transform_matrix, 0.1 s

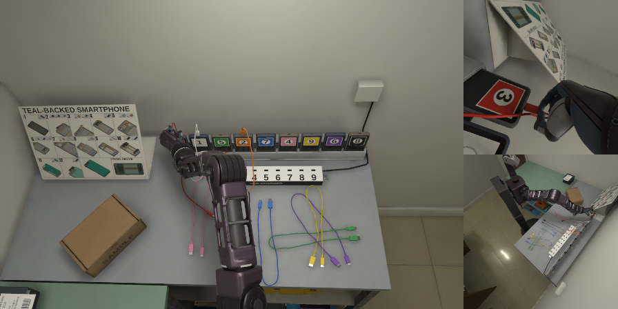R 472 -658 179, 17 -94 -30, 98 13 15, 0, tips 12 32 89, 16 44 91, 6 38 53, -8 36 47, -18 35 42. Base. Camera -31 -23 1240, 22 -47 -85, -95 -30 -8
matrix: 0.105 0.980 0.170 0.472 0.321 0.128 -0.938 -0.658 -0.941 0.153 -0.301 0.179; gripper: 0.000; thumb: 0.012 0.032 0.089; index: 0.016 0.044 0.091; middle: 0.006 0.038 0.053; ring: -0.008 0.036 0.047; little: -0.018 0.035 0.042
base: 0.000 0.000 0.000

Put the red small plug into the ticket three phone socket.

matrix: 0.195 0.966 0.173 0.467 0.348 0.096 -0.932 -0.660 -0.917 0.242 -0.317 0.172; thumb: 0.016 0.044 0.083; index: 0.019 0.031 0.083; ring: -0.008 0.035 0.047; little: -0.018 0.034 0.043
